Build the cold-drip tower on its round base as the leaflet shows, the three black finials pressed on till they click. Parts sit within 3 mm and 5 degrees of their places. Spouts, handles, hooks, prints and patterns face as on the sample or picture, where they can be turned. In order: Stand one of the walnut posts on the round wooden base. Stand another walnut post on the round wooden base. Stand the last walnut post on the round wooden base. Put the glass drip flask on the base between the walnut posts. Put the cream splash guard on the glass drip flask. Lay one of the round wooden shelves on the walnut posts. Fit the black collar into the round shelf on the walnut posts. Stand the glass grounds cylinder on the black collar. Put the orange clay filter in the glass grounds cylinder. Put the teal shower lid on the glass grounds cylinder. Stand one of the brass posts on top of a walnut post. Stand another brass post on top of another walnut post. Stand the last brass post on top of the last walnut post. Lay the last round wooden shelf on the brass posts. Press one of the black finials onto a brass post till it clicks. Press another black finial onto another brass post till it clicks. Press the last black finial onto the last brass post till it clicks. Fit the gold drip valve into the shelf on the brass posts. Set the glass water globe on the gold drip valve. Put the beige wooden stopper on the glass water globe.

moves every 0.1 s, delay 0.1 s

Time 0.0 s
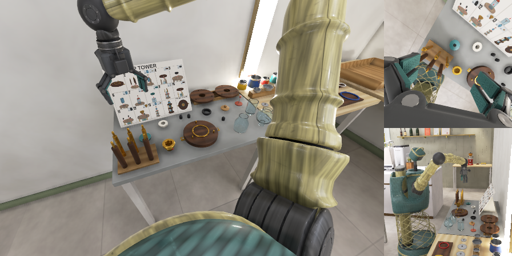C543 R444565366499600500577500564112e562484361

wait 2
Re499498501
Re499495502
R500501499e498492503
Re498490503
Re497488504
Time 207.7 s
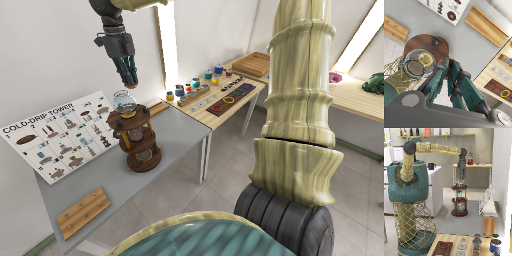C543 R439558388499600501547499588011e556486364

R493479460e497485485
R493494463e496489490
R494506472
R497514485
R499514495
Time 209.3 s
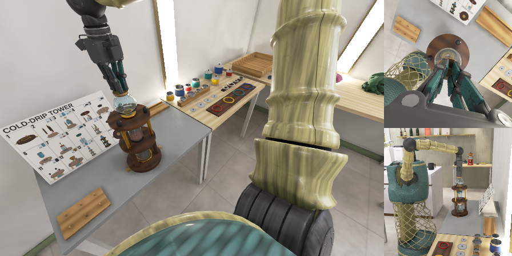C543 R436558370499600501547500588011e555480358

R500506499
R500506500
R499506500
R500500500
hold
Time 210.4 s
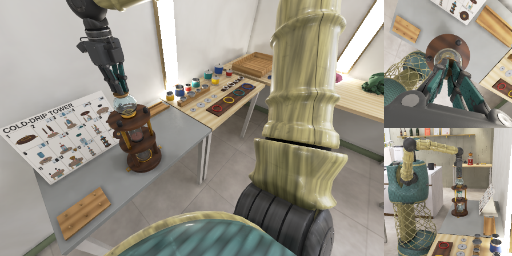C543 R436559370499600501547500588011e554480358

hold
hold
R500497499
R500491499
R501483500
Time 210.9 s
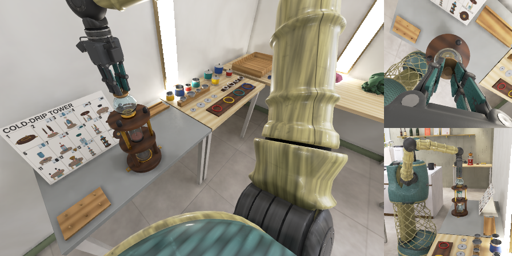C543 R436559370499600501547500588025e554480358

R502475500
R508470504500500500519e510497495
R522473511e523503498
R536481518500500500540e535508500
R545488522e542512501
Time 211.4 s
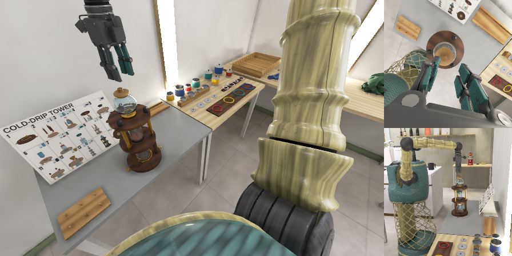C543 R443546373499600501547500588051e560479356

R547492522500500499522e542515502
R543495521500500499500e540522507
R536496518500500499513e534528513
R526497513e524522510
R515499508
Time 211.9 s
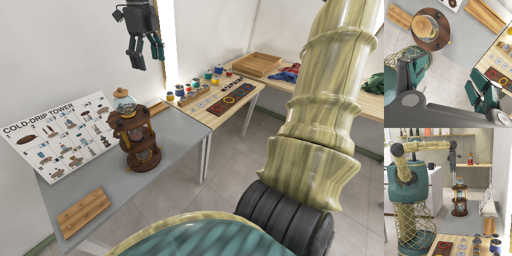C543 R464542383499600500547500588091e582490359

hold
hold
hold
hold
hold
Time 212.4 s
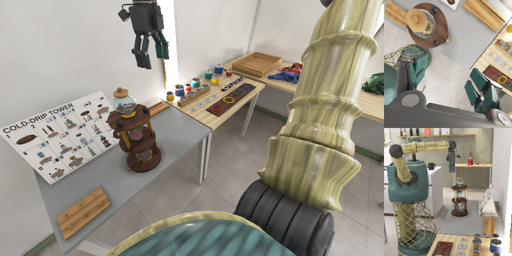C543 R468542385500600500547500588090e585492360

R500499499
R499499499
hold
hold
hold
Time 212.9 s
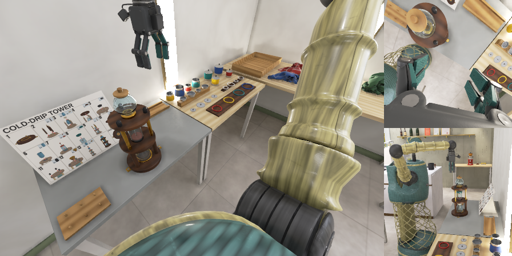C543 R467542385500600500547500588090e585492360

hold
hold
hold
hold
hold
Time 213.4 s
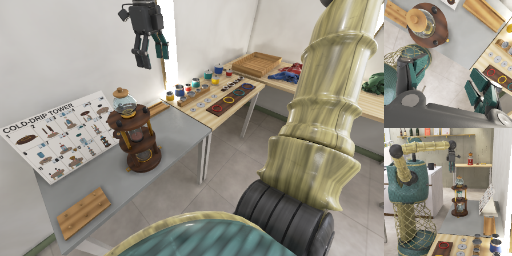C543 R467542385500600500547500588090e585492360

done
